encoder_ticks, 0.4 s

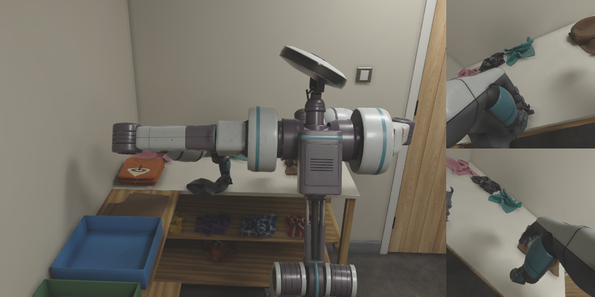R joints 100 33 -82 137 42 -97 85, 525 38 976, 0 0 -100, 98 21 0, 70, tips 21 13 153, 30 103 154, 6 104 154. L joints 79 88 -82 138 29 -53 86, 511 335 856, 3 -16 -99, -98 -18 0, 1, tips 22 -35 152, 29 -57 153, 7 -57 152. Torso joints 448. Base. Camera -1295 240 1815, 91 6 -41, 6 -100 0
3183,2422,1110,3606,2524,939,3015,70,21,13,153,30,103,154,6,104,154,2943,3045,1120,3620,2377,1441,3025,1,22,-35,152,29,-57,153,7,-57,152,448,0,0,2048

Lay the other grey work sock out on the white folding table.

3183,2421,1110,3606,2524,939,3015,71,21,12,153,30,104,154,6,104,154,2942,3137,1132,3595,2477,1638,2986,0,25,-66,142,28,-39,144,7,-50,148,448,0,0,2048
